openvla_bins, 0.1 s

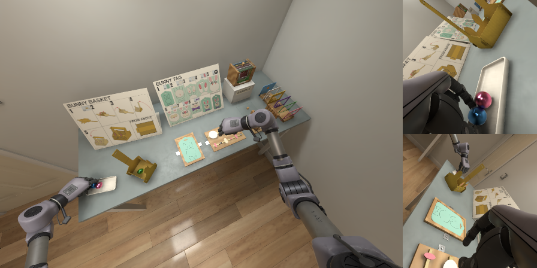R 121 -1 726, -19 26 95, -98 0 -20, 8, tips 15 30 124, 22 62 126, 5 44 74, -11 40 66, -27 38 60. L -586 270 722, -16 14 98, -57 79 -21, 12, tips 14 -28 124, 22 -66 125, 5 -44 68, -11 -40 60, -27 -38 55. Base. Camera 785, 0 -49 -87

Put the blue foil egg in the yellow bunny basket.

128 128 128 128 128 128 21 128 128 128 128 128 128 128 128 128 128 128 128 128 128 128 128 128 128 128 128 128 41 128 130 128 128 126 128 128 128 128 128 128 128 128 128 128 128 128 128
